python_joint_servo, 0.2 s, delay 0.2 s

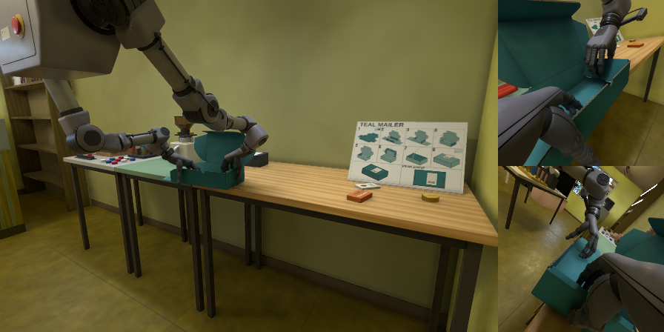R joints 42 -3 41 42 -86 -97, 565 -112 824, -1 12 -99, -8 99 12, 40, tips 15 18 124, 23 72 125, 5 73 126, -13 73 122, -32 68 109. L joints 7 -10 86 27 -66 -25, 486 75 802, -13 -37 -92, -90 43 -4, 87, tips 15 3 125, 25 -98 126, 5 -101 125, -16 -101 120, -39 -98 105. Torso joints 692. Base. Camera -335 -777 1110, 83 52 -21, 53 -85 -2
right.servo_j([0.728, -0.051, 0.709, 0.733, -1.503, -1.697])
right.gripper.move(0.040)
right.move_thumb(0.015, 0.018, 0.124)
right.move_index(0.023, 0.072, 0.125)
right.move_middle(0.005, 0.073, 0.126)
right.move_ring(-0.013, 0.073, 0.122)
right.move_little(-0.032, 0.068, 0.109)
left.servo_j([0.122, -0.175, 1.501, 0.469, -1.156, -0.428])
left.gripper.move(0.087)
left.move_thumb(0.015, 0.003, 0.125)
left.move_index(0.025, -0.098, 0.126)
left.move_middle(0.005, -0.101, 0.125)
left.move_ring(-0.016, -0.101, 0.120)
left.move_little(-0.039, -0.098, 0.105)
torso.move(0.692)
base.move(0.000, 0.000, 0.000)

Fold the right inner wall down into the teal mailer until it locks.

right.servo_j([0.721, -0.051, 0.724, 0.732, -1.510, -1.691])
right.gripper.move(0.037)
right.move_thumb(0.015, 0.020, 0.124)
right.move_index(0.023, 0.071, 0.125)
right.move_ring(-0.013, 0.073, 0.121)
left.servo_j([0.144, -0.175, 1.450, 0.460, -1.167, -0.410])
left.gripper.move(0.003)
left.move_thumb(0.018, -0.051, 0.116)
left.move_index(0.022, -0.058, 0.122)
left.move_middle(0.005, -0.069, 0.123)
left.move_ring(-0.015, -0.093, 0.121)
left.move_little(-0.038, -0.092, 0.108)
torso.move(0.691)
